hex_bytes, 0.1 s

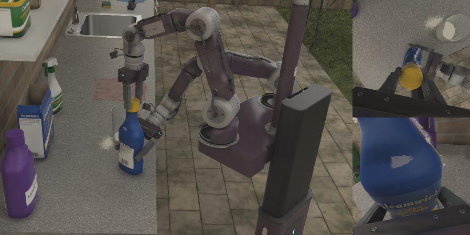R -123 1007 1531, -58 47 -67, -76 0 65, 99. L -108 802 1540, 0 100 0, 61 0 79, 49. Camera 1095, 3 48 87, 100 -6 0

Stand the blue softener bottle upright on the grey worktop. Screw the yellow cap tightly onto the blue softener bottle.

8008008008008008002E28107FD803800800800A59
